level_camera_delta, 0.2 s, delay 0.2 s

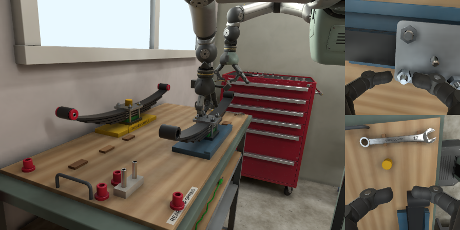R 281 154 1264, 1 100 0, 91 0 -42, 23, tips 0 -21 128, 23 98 133, 0 20 131, -23 102 129. L 131 244 942, 4 99 10, -41 11 -91, 25, tips 0 22 128, 23 -101 131, 0 -21 131, -23 -103 129. Base. Camera 343, 1 26 97, 100 -5 0

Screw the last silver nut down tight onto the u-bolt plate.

R500500500t500499500i500504496m500500500r500500500 L500502500501466500499t500500502i500498498m500502500r500499500 B500500500
